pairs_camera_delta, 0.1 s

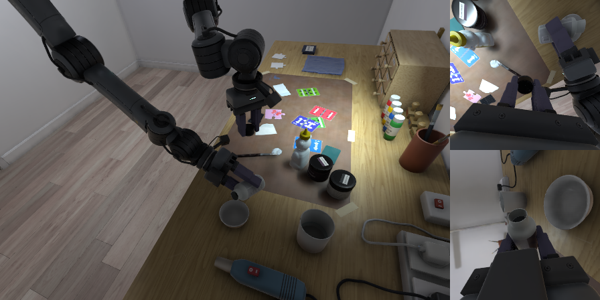R 69 99 610, 84 54 -5, -38 64 67, 45. L 64 -60 629, 9 71 70, -91 34 -22, 30. Base. Camera 581, -9 -71 -70

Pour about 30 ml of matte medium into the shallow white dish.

R: position x=+1 y=+1 z=+0 rotation rx=+2.9 ry=+2.0 rz=-0.2 grip=-10 | L: position x=+0 y=+0 z=+0 grip=-9 | base forward=+0 left=+0 turn_left=+0.0
